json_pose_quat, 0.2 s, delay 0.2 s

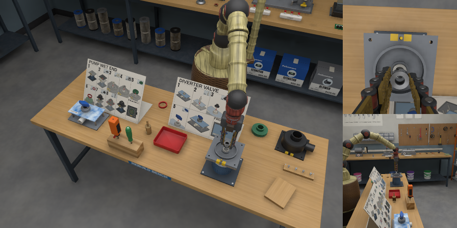R 704 -27 216, 0 -1 -100, -31 -95 1, 30. Base. Camera 1516 -243 1259, -69 -4 -72, -4 100 -2
{"arm": {"position": [0.704, -0.027, 0.216], "rotation": [0.003, 0.987, -0.159, 0.001], "gripper": 0.030}, "base": [0.000, 0.000, 0.000]}

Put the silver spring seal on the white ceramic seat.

{"arm": {"position": [0.704, -0.027, 0.211], "rotation": [0.001, 0.987, -0.159, -0.002], "gripper": 0.019}}
